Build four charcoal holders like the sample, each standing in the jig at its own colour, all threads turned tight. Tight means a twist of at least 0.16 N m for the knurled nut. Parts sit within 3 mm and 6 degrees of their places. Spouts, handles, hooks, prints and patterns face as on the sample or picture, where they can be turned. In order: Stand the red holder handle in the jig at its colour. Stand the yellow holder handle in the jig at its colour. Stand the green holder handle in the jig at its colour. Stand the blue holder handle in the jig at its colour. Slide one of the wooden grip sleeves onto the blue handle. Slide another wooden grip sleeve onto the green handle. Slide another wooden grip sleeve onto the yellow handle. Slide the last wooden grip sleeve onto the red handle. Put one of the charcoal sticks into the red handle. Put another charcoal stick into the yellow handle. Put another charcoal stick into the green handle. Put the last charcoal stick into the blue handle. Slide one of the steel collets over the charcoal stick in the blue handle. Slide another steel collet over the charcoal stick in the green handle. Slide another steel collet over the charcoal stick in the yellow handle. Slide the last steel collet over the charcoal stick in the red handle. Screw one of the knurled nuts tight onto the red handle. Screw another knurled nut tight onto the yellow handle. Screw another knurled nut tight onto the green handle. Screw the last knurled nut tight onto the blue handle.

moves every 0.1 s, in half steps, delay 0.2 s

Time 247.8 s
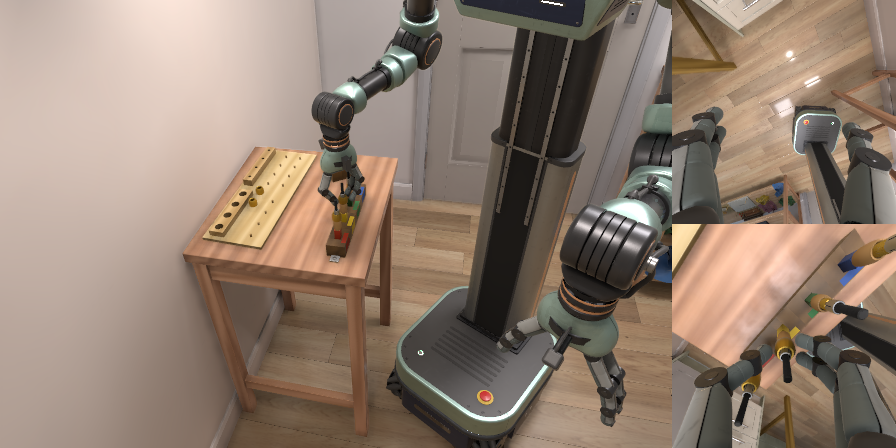C541 R490689490503600502581496558025t500478645i512520647m488521647e540620549 L564654341500600500427500568126t500575645i512426647m488426647e614613400

hold
hold
R500500500499506501500t500504501i500495500m500494500
R500500500500512500500
R501500501500522500500t500505500i500495500m500494500
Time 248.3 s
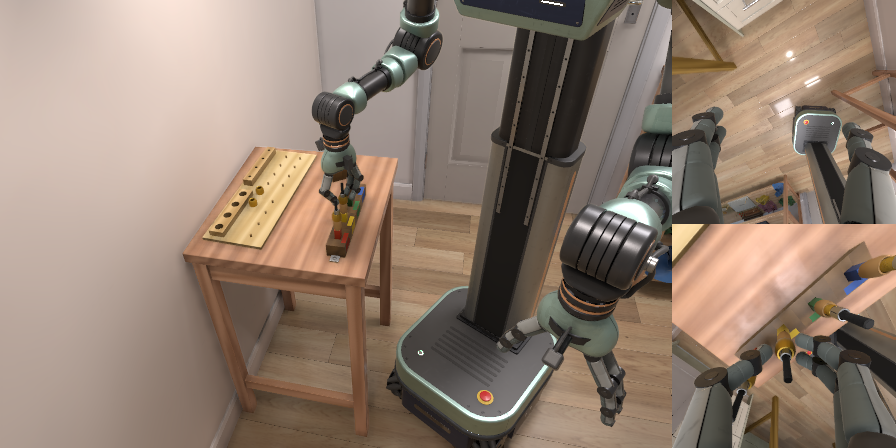C541 R490688490503600503578496563025t500478645i512520647m488521647e540620548 L564654341500600500427500568126t500575645i512426647m488426647e614613400

R500500503500536500500t500506500i500495500m500494500
R500500503500554500500t500502499i500499499m500498499
R500500503500572500500t500513494i500491496m500490495
R500500503499592499500t500524488i500482492m500481491
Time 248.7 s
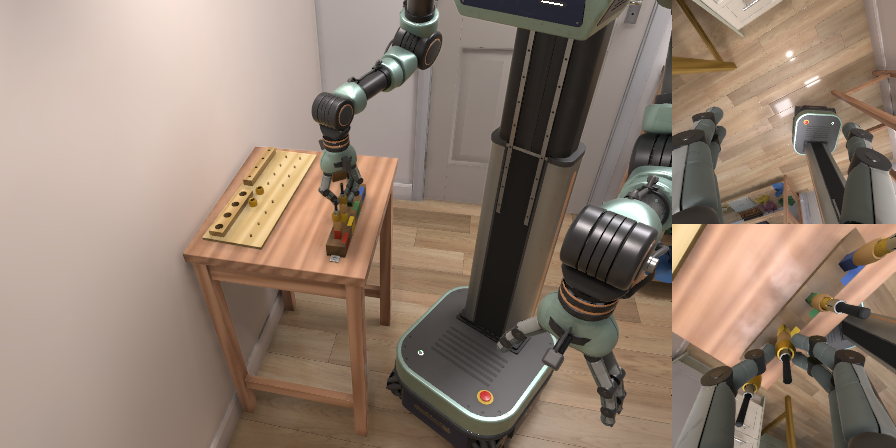C541 R490689490503600502587496549016t500482646i512516647m488515648e539620549 L564654341500600500427500568126t500575645i512426647m488426647e614613400

R500498503499608499500t500531483i500476489m500475488
R499498504500614500500t500529484m500476489
R501498504501614501500i500476489
R501498504500614500500
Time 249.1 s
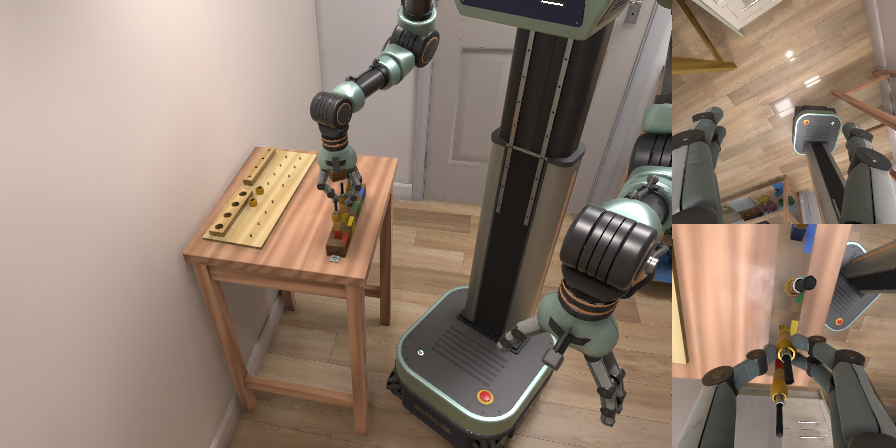C541 R490689490504600499599496485012t500485645i512515646m488514646e538619551 L563654341500600500427500568126t500575645i512426647m488426647e614613400

R503498503499614501500t500528484
R503498503500614500500
R503498503500612500500
R503498503500616500500t500525486i500477490m500481491
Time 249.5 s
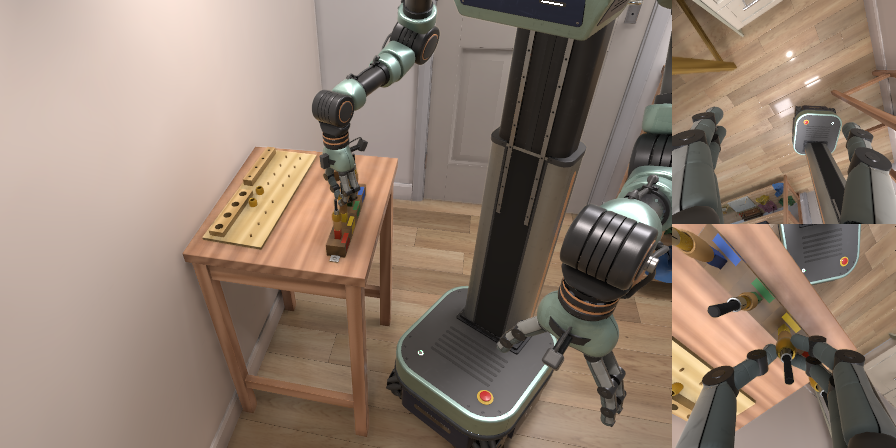C541 R490689490502600497553496415012t500485645i512515646m488513646e539618553 L564654341500600500427500568126t500575645i512426647m488426647e614613400

R504498501500612500500t500528484i500475488m500479489
R504498501500614500500
R504498501500614500500
R504498501500614500500m500479490
